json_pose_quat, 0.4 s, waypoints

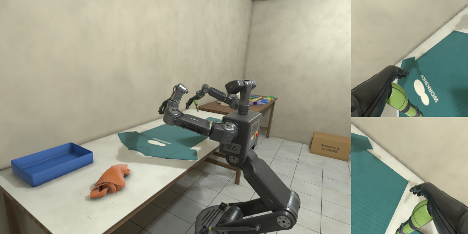R 564 -301 996, 1 0 -100, 100 1 1, 96, tips 15 -12 123, 21 105 124, 4 106 125, -13 107 122, -28 104 102. L 522 106 1036, 0 0 -100, -100 0 0, 96, tips 15 12 123, 21 -105 124, 4 -106 125, -13 -107 122, -28 -104 102. Base. Camera -374 1332 1438, 54 -80 -27, -82 -57 5
{"right": {"position": [0.564, -0.301, 0.996], "rotation": [0.001, 0.703, 0.711, 0.004], "gripper": 0.096, "thumb": [0.015, -0.012, 0.123], "index": [0.021, 0.105, 0.124], "middle": [0.004, 0.106, 0.125], "ring": [-0.013, 0.107, 0.122], "little": [-0.028, 0.104, 0.102]}, "left": {"position": [0.522, 0.106, 1.036], "rotation": [0.000, 0.707, -0.707, -0.002], "gripper": 0.096, "thumb": [0.015, 0.012, 0.123], "index": [0.021, -0.105, 0.124], "middle": [0.004, -0.106, 0.125], "ring": [-0.013, -0.107, 0.122], "little": [-0.028, -0.104, 0.102]}, "base": [0.000, 0.000, 0.000]}

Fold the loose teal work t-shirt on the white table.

{"right": {"position": [0.591, -0.300, 0.992], "gripper": 0.093, "thumb": [0.015, -0.007, 0.124], "index": [0.021, 0.101, 0.125], "middle": [0.004, 0.101, 0.125], "ring": [-0.013, 0.101, 0.122], "little": [-0.028, 0.101, 0.104]}, "left": {"position": [0.558, 0.148, 1.026], "rotation": [0.001, 0.708, -0.707, -0.001], "gripper": 0.094, "thumb": [0.015, 0.007, 0.124], "index": [0.021, -0.101, 0.125], "middle": [0.004, -0.102, 0.125], "ring": [-0.012, -0.102, 0.122], "little": [-0.028, -0.101, 0.105]}}
